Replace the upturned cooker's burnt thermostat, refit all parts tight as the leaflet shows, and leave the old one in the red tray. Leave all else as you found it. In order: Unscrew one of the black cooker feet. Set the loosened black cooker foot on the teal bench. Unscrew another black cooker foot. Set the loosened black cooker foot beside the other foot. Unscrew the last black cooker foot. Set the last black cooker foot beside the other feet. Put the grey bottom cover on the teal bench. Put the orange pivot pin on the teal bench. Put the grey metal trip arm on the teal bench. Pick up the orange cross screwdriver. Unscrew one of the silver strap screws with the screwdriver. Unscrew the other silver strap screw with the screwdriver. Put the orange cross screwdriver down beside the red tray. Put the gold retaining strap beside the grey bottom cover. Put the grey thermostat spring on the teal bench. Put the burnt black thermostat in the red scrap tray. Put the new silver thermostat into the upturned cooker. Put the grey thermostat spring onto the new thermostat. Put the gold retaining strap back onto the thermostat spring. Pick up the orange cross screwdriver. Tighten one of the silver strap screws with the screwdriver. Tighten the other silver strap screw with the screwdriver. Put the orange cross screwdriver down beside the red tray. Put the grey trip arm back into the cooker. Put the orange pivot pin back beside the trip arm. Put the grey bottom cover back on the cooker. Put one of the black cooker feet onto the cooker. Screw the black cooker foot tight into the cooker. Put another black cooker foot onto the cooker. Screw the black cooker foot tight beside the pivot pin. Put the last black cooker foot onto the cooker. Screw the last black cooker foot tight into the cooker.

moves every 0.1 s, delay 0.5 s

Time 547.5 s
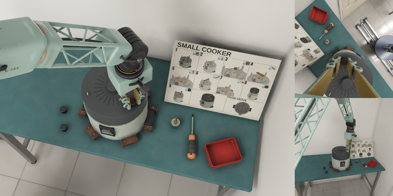C564 R487783382500600500414500448029e415625323

R500500500500459500500
R500500500500459500500
R500500500500459500500
R500500500500458500500
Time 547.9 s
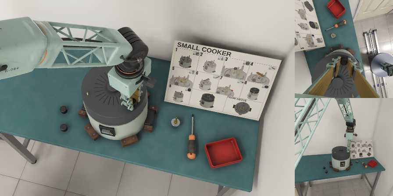C564 R487783382500600500449500414029e415625323

R500500500500458500500
R500500500500459500500
R500500500501459500500
R500500500501459500500
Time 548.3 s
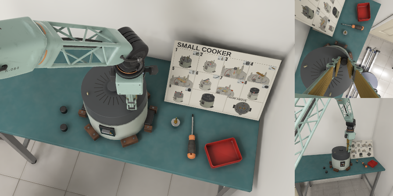C564 R487783382500600500508500400029e415625323

R500500500500459500500
R500500501500459500500
R500500501500459500500
R500500500500459500500
